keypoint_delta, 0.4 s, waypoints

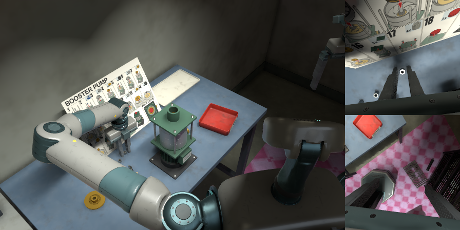R 548 669 854, 0 100 1, 99 0 14, 128. L -208 1074 889, 0 100 1, 77 -1 64, 24. Base. Camera 1088, 0 69 72, 100 0 0

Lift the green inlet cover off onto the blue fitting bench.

R500500500 L503471502500501496496500501 B500500500
